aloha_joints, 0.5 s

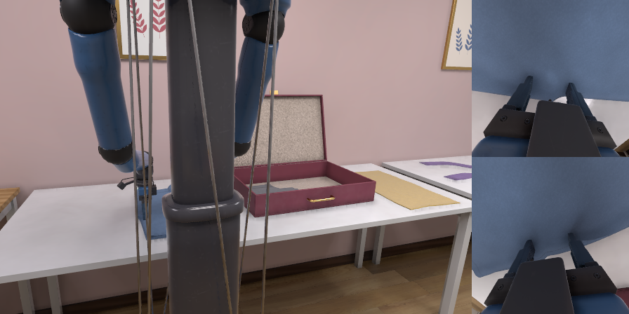R joints -16 13 62 0 -75 -74, 481 -102 17, 0 0 -100, 100 -1 0, 69. L joints -16 14 61 0 -75 -75, 482 103 17, 0 0 -100, -100 1 0, 69. Torso joints 817. Base. Camera -766 146 566, 92 -31 -25, -32 -95 2
[-0.272, 0.237, 1.072, 0.001, -1.308, -1.307, 0.73, -0.276, 0.234, 1.078, -0.001, -1.312, -1.287, 0.74, 0.817, 0.000, 0.000, 0.000]

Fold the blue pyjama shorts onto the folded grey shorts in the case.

[-0.272, 0.244, 1.052, -0.001, -1.298, -1.309, 0.61, -0.276, 0.239, 1.061, 0.000, -1.299, -1.287, 0.64, 0.817, 0.000, 0.000, 0.000]
